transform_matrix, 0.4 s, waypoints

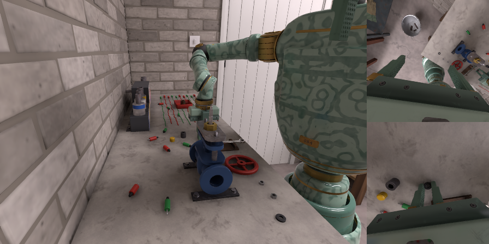R 365 -287 13, 1 1 -100, -94 34 0, 18. L 513 231 356, 0 0 -100, 0 -100 0, 110. Base. Camera 771 288 334, -45 -82 -35, -88 48 0
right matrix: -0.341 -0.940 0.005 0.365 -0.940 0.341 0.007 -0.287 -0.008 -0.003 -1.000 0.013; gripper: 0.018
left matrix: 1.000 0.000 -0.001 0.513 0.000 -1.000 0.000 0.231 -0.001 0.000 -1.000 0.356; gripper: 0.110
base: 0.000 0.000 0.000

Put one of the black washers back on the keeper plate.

right matrix: -0.340 -0.940 0.003 0.364 -0.940 0.340 0.004 -0.287 -0.005 -0.002 -1.000 0.021; gripper: 0.008
left matrix: 1.000 0.001 -0.001 0.513 0.001 -1.000 0.000 0.231 -0.001 0.000 -1.000 0.356
